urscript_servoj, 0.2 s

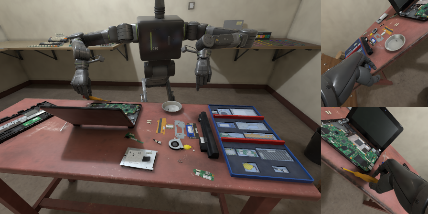R joints 119 109 -119 128 59 -54 35, 370 -443 44, 0 1 -100, 99 -12 0, 8, tips 15 30 125, 15 60 126, 7 45 63, -10 43 56, -22 41 51. L joints 92 53 -88 131 51 -71 63, 449 131 78, 0 0 -100, -94 34 0, 9, tips 15 -30 125, 15 -64 126, 6 -43 75, -10 -40 66, -21 -39 60. Torso joints 175. Base. Camera 1098 -164 399, -83 12 -54, 16 99 -2
servoj([2.0819, 1.9090, -2.0739, 2.2423, 1.0265, -0.9346, 0.6134]) # right
rq_move(234) # right
set_thumb([0.015, 0.030, 0.125]) # right
set_index([0.015, 0.060, 0.126]) # right
set_middle([0.007, 0.045, 0.063]) # right
set_ring([-0.010, 0.043, 0.056]) # right
set_little([-0.022, 0.041, 0.051]) # right
servoj([1.5991, 0.9238, -1.5273, 2.2802, 0.8884, -1.2462, 1.1008]) # left
rq_move(231) # left
set_thumb([0.015, -0.030, 0.125]) # left
set_index([0.015, -0.064, 0.126]) # left
set_middle([0.006, -0.043, 0.075]) # left
set_ring([-0.010, -0.040, 0.066]) # left
set_little([-0.021, -0.039, 0.060]) # left
set_torso([0.175])
set_base([0.000, 0.000, 0.0000])

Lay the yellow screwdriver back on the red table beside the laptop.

servoj([2.0584, 1.9042, -2.1198, 2.2244, 0.9655, -0.8757, 0.6377]) # right
rq_move(255) # right
set_thumb([0.016, 0.040, 0.122]) # right
set_index([0.017, 0.050, 0.123]) # right
rq_move(230) # left
set_thumb([0.015, -0.029, 0.124]) # left
set_middle([0.006, -0.044, 0.074]) # left
set_ring([-0.010, -0.039, 0.066]) # left
set_little([-0.021, -0.039, 0.059]) # left
set_base([0.000, 0.000, -0.0003])
